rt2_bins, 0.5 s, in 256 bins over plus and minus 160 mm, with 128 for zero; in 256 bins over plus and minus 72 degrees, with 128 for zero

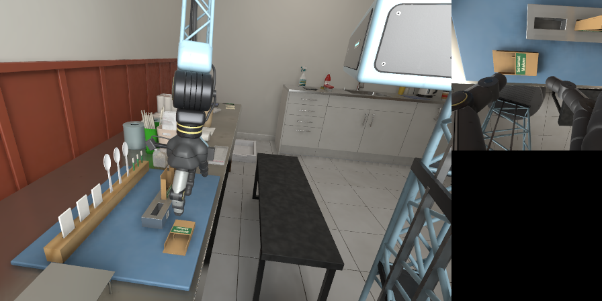R 488 53 127, 7 2 -100, 28 -96 0, 62, tips 0 -44 176, 30 123 159, 0 41 178, -30 125 157. Base. Camera 200 513 482, 34 -86 -37, -92 -39 7

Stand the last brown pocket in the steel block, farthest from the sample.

0 119 140 126 120 127 159 179 128 136 128 128 128 128 128 120 128 128 128 128 128 128 128
